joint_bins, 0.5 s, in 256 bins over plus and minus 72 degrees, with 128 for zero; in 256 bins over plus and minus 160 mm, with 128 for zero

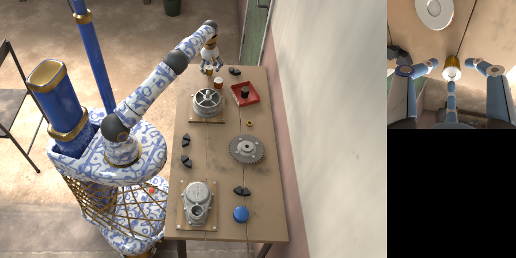R joints -56 59 36 54 -32 71 -96, 257 600 47, 2 7 -100, -100 -4 -2, 60, tips 0 -38 147, 33 19 147, -33 19 147. Torso joints 462. Base. Camera 590 -625 1202, -20 57 -80, 95 32 0

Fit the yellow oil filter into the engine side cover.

128 128 128 128 128 128 128 89 128 132 128 125 125 128 131 126 128 128 128 128 128
